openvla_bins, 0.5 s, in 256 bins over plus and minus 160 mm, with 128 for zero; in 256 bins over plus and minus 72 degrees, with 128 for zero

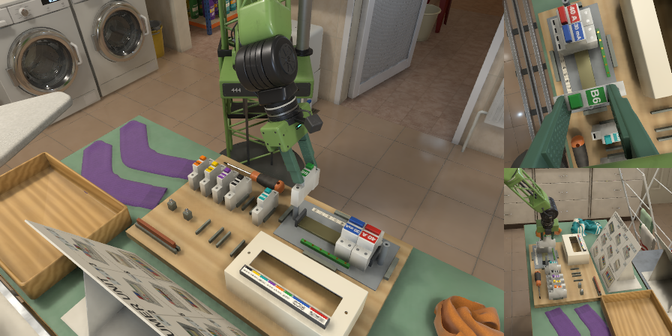R 113 14 781, 35 84 41, -61 54 -58, 43. Base. Camera 720, -3 -75 -66

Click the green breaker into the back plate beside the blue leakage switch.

181 175 129 128 128 128 84 128 128 128
